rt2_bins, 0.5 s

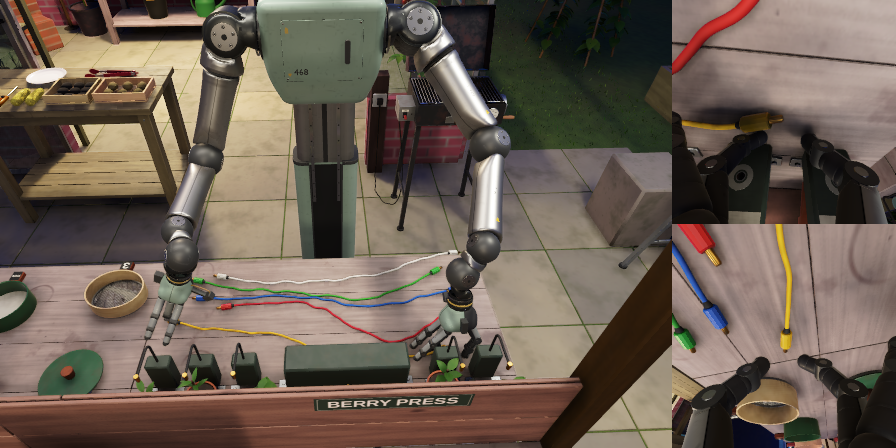R 499 -415 70, -6 -34 -94, 98 -18 0, 30, tips 0 -25 145, 23 103 129, 0 23 147, -23 103 129. L 630 317 19, 34 1 -94, -1 100 0, 36, tips 0 28 145, 23 -102 129, 0 -26 147, -23 -102 129. Base. Camera 1210 1 1037, -73 2 -69, 3 100 -1

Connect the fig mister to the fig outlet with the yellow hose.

0 128 128 128 128 128 128 194 128 128 128 128 128 128 128 128 128 128 128 128 110 124 127 128 128 172 182 128 128 128 128 128 128 128 128 128 128 128 128 128 128 128
